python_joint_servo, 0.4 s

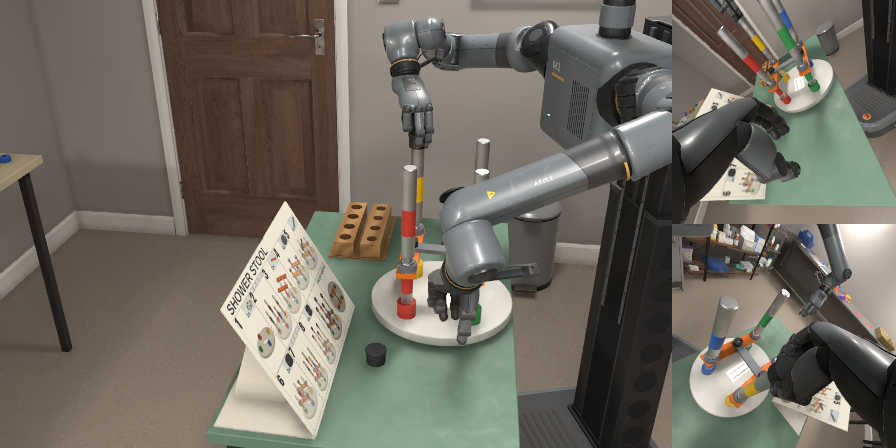R joints 44 67 -27 133 105 -75 -21, 421 -85 377, -1 1 -100, 0 100 1, 31, tips 16 22 123, 26 69 125, 6 70 125, -14 43 56. L joints 79 93 -99 92 145 -65 -96, 480 401 232, 0 0 -100, -1 100 0, 49, tips 17 -14 124, 26 -79 125, 6 -80 124, -13 -41 67. Torso joints 713. Base. Camera 800 1314 916, -12 -88 -46, -99 15 -3
right.servo_j([0.766, 1.169, -0.471, 2.320, 1.837, -1.314, -0.359])
right.gripper.move(0.031)
right.move_thumb(0.016, 0.022, 0.123)
right.move_index(0.026, 0.069, 0.125)
right.move_middle(0.006, 0.070, 0.125)
right.move_ring(-0.014, 0.043, 0.056)
left.servo_j([1.379, 1.624, -1.720, 1.610, 2.526, -1.134, -1.673])
left.gripper.move(0.049)
left.move_thumb(0.017, -0.014, 0.124)
left.move_index(0.026, -0.079, 0.125)
left.move_middle(0.006, -0.080, 0.124)
left.move_ring(-0.013, -0.041, 0.067)
torso.move(0.713)
base.move(0.000, 0.000, 0.000)

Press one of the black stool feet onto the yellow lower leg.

right.servo_j([0.748, 1.167, -0.487, 2.320, 1.816, -1.303, -0.372])
right.gripper.move(0.016)
right.move_thumb(0.020, 0.056, 0.111)
right.move_index(0.025, 0.053, 0.120)
right.move_middle(0.006, 0.053, 0.119)
right.move_ring(-0.013, 0.043, 0.056)
left.servo_j([1.378, 1.617, -1.719, 1.602, 2.527, -1.137, -1.673])
left.move_thumb(0.017, -0.014, 0.123)
left.move_ring(-0.013, -0.040, 0.066)
